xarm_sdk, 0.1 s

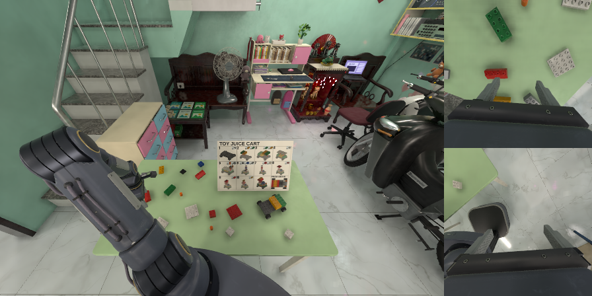R 220 -440 1016, 0 1 -100, -10 -99 -1, 110. L 238 548 807, 0 -1 -100, -68 -73 1, 78. Base. Camera 47 34 1504, 67 30 -68, 40 -91 0
right.set_servo_cartesian([220.3, -439.7, 1015.9, -179.6, -0.2, -6.0])
right.set_gripper_position(850)
left.set_servo_cartesian([238.1, 548.3, 806.8, 179.7, -0.2, -43.2])
left.set_gripper_position(599)
base.move(0.0, 0.0, 0.0)

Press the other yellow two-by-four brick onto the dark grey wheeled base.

right.set_servo_cartesian([220.4, -439.7, 1015.9, -179.7, -0.2, -6.0])
left.set_servo_cartesian([213.5, 605.2, 795.2, 179.9, 0.0, -43.2])
base.move(0.2, 0.0, 0.0)
